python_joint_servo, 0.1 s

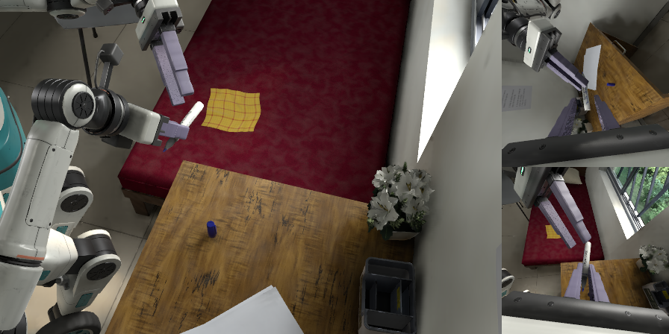R joints 73 92 -40 134 -82 78 12, 407 -313 253, 59 20 -78, 49 -86 15, 15. L joints 72 -7 -48 75 -93 71 -103, 446 -252 270, -11 -87 -48, -22 50 -84, 44. Torso joints 242. Camera 270 -845 908, 27 50 -82, 87 -49 -1
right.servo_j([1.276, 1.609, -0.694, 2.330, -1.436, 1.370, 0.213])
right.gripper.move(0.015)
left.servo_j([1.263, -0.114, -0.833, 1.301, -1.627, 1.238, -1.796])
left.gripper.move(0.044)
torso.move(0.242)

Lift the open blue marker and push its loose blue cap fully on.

right.servo_j([1.275, 1.611, -0.695, 2.330, -1.436, 1.368, 0.213])
right.gripper.move(0.000)
left.servo_j([1.261, -0.131, -0.843, 1.283, -1.635, 1.225, -1.800])
